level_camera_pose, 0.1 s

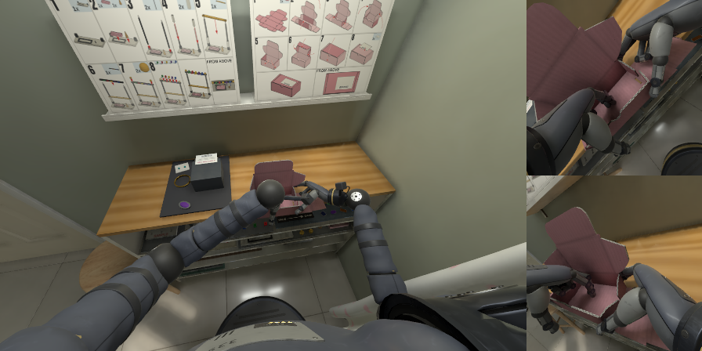R 115 571 380, -83 53 -19, -23 0 97, 91, tips 14 -9 124, 24 98 126, 6 96 126, -10 43 56, -22 42 51. L 31 576 328, -5 98 -17, -7 -17 -98, 82, tips 15 2 124, 23 -93 126, 6 -96 125, -10 -40 66, -22 -39 60. Base. Head -9 49. Camera 1421, 0 75 66, 100 0 0
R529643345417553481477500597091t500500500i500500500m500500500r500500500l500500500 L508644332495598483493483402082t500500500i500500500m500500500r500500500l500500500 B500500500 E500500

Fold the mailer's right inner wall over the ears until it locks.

R529643345417553481477500597092t500498499i501502500m500502500r499500499l501499501 L508646332493598480493479402084i502494499m499500500 E501500
